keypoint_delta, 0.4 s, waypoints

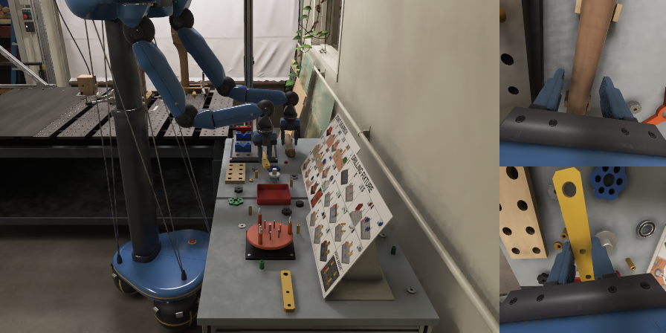R 61 710 1642, 0 100 0, 99 0 15, 28. L 197 757 1967, 0 100 0, 100 0 -1, 55. Base. Camera 798, 0 41 91, 100 0 0

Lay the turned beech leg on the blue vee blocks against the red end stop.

R500499500527499504472499496 L500517500500500500500500500 B500500500
